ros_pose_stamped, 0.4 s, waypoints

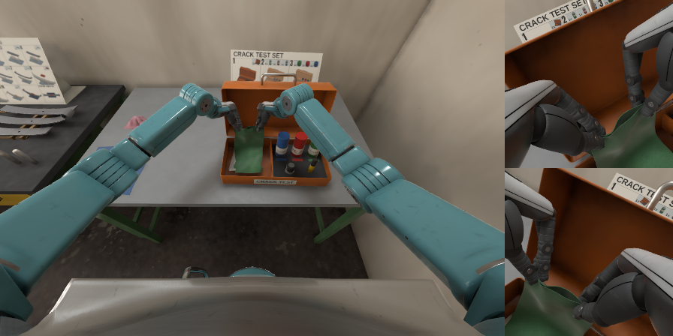R 638 -24 960, -4 36 -93, 99 11 0, 0, tips 15 38 125, 19 51 126, 5 51 126. L 639 56 959, -3 -36 -93, -99 10 0, 0, tips 16 -40 125, 25 -49 125, 4 -51 125. Base. Head 0 54. Camera 126 0 1399, 58 0 -81, 0 -100 0
right_pose: {position: {x: 0.6384, y: -0.0242, z: 0.9597}, orientation: {x: -0.656, y: -0.732, z: -0.122, w: 0.136}}
right_gripper: {position: 0.0000}
right_thumb: {thumb_x: 0.0150, thumb_y: 0.0382, thumb_z: 0.1253}
right_index: {index_x: 0.0190, index_y: 0.0513, index_z: 0.1258}
right_middle: {middle_x: 0.0051, middle_y: 0.0507, middle_z: 0.1260}
left_pose: {position: {x: 0.6386, y: 0.0565, z: 0.9595}, orientation: {x: 0.659, y: -0.730, z: 0.124, w: 0.134}}
left_gripper: {position: 0.0000}
left_thumb: {thumb_x: 0.0158, thumb_y: -0.0401, thumb_z: 0.1255}
left_index: {index_x: 0.0249, index_y: -0.0487, index_z: 0.1252}
left_middle: {middle_x: 0.0041, middle_y: -0.0507, middle_z: 0.1254}
base: {forward: 0.0000, left: 0.0000, turn_left: 0.000}
head: {pan: 0.001, tilt: 0.948}

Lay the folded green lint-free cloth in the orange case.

right_pose: {position: {x: 0.5470, y: -0.0269, z: 0.9130}, orientation: {x: -0.652, y: -0.736, z: -0.149, w: 0.105}}
right_gripper: {position: 0.0006}
right_thumb: {thumb_x: 0.0174, thumb_y: 0.0625, thumb_z: 0.1157}
right_index: {index_x: 0.0195, index_y: 0.0343, index_z: 0.1186}
right_middle: {middle_x: 0.0046, middle_y: 0.0427, middle_z: 0.1218}
left_pose: {position: {x: 0.5471, y: 0.0547, z: 0.9131}, orientation: {x: 0.655, y: -0.733, z: 0.152, w: 0.103}}
left_gripper: {position: 0.0001}
left_thumb: {thumb_x: 0.0169, thumb_y: -0.0638, thumb_z: 0.1158}
left_index: {index_x: 0.0192, index_y: -0.0349, index_z: 0.1190}
left_middle: {middle_x: 0.0046, middle_y: -0.0435, middle_z: 0.1222}
